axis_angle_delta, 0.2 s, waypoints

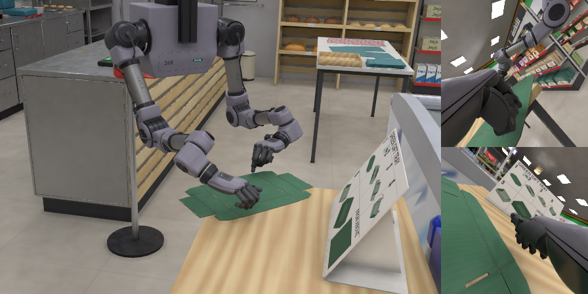R 640 -106 15, 31 22 -92, 73 57 38, 0, tips 59 98 79, 23 61 90, 5 61 95, -12 58 91, -30 53 78. L 422 95 23, 21 -55 -81, -19 79 -59, 0, tips 21 -44 80, 20 -47 124, 5 -43 74, -11 -40 66, -27 -38 60. Base. Camera 1658 -868 693, -78 51 -35, 54 84 3

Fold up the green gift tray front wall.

right position: 2.9 -1.3 -0.3; rotation: -0.38 0.42 -0.83 8.0; thumb: 0.6 -0.2 0.1; index: 0.0 0.0 0.0; middle: 0.0 0.0 0.0; ring: 0.0 0.0 -0.1; little: 0.0 0.1 0.0
left position: 0.1 0.1 0.0; rotation: -0.19 0.59 -0.79 0.4; thumb: -0.1 0.0 0.0; index: 0.0 0.0 0.0; middle: 0.0 0.0 0.0; ring: 0.0 0.0 0.0; little: 0.0 0.0 0.0
base: 0.0 0.0 0.0
